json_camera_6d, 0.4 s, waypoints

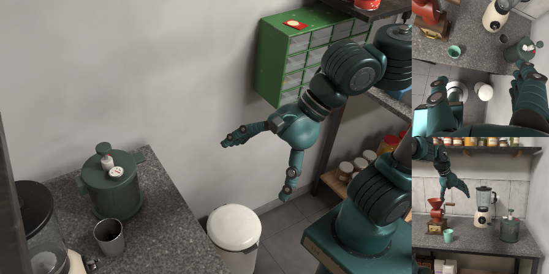R 107 56 720, -54 70 46, -61 -71 36, 126, tips 0 -76 144, 35 72 146, 12 72 146, -12 72 146, -35 72 146. Camera 896, -1 -75 -67
{"arm": {"position": [0.107, 0.056, 0.720], "rotation": [-0.577, 0.082, -0.813, -0.608, -0.707, 0.361], "gripper": 0.126, "thumb": [0.000, -0.076, 0.144], "index": [0.035, 0.072, 0.146], "middle": [0.012, 0.072, 0.146], "ring": [-0.012, 0.072, 0.146], "little": [-0.035, 0.072, 0.146]}}

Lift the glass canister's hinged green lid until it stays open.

{"arm": {"position": [0.031, 0.070, 0.785], "rotation": [-0.502, 0.318, -0.804, -0.633, -0.769, 0.091], "gripper": 0.112, "thumb": [0.000, -0.073, 0.144], "index": [0.035, 0.055, 0.147], "middle": [0.012, 0.055, 0.147], "ring": [-0.012, 0.055, 0.147], "little": [-0.035, 0.055, 0.147]}}
